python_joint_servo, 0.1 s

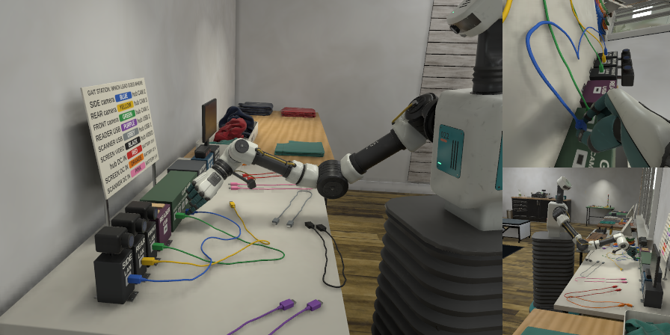R joints 42 26 74 57 -69 -94, 674 -361 851, 64 -16 -75, 29 96 4, 1, tips 16 35 124, 17 57 126, 6 45 62, -10 43 55, -22 42 51. Torso joints 283. Base. Camera 675 781 1325, -15 -95 -28, -99 15 2
arm.servo_j([0.725, 0.458, 1.293, 0.995, -1.201, -1.643])
arm.gripper.move(0.001)
arm.move_thumb(0.016, 0.035, 0.124)
arm.move_index(0.017, 0.057, 0.126)
arm.move_middle(0.006, 0.045, 0.062)
arm.move_ring(-0.010, 0.043, 0.055)
arm.move_little(-0.022, 0.042, 0.051)
torso.move(0.283)
base.move(0.000, 0.000, 0.000)

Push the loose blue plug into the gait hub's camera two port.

arm.servo_j([0.707, 0.459, 1.313, 0.976, -1.156, -1.517])
arm.gripper.move(0.000)
arm.move_thumb(0.018, 0.048, 0.120)
arm.move_index(0.019, 0.043, 0.120)
arm.move_middle(0.006, 0.045, 0.063)
arm.move_little(-0.021, 0.041, 0.051)
